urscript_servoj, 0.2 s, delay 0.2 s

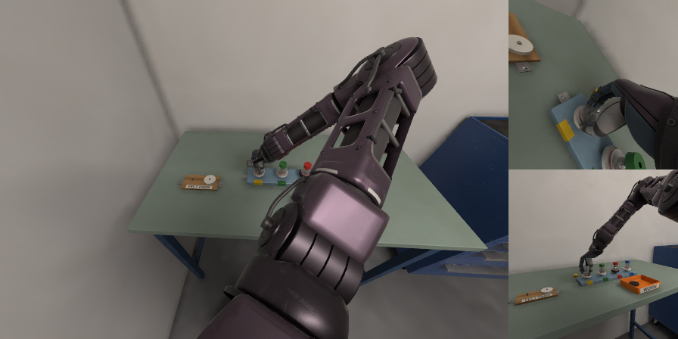R joints 23 118 -66 128 29 -37 105, 293 -478 904, 0 0 -100, 76 -65 0, 29, tips 13 18 104, 20 59 106, 5 60 105, -8 34 52, -18 34 46. Torso joints 648. Base. Head -61 46. Camera 88 -74 1370, 34 -61 -72, -88 -48 0
servoj([0.3946, 2.0556, -1.1576, 2.2271, 0.5091, -0.6403, 1.8300])
rq_move(163)
set_thumb([0.013, 0.018, 0.104])
set_index([0.020, 0.059, 0.106])
set_middle([0.005, 0.060, 0.105])
set_ring([-0.008, 0.034, 0.052])
set_little([-0.018, 0.034, 0.046])
set_torso([0.648])
set_base([0.000, 0.000, 0.0000])
set_head([-1.0675, 0.8031])

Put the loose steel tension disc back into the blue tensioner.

servoj([0.3942, 2.0564, -1.1566, 2.2278, 0.5101, -0.6405, 1.8295])
rq_move(151)
set_thumb([0.013, 0.016, 0.105])
set_index([0.020, 0.062, 0.106])
set_middle([0.005, 0.063, 0.105])
set_base([0.000, 0.000, -0.0003])
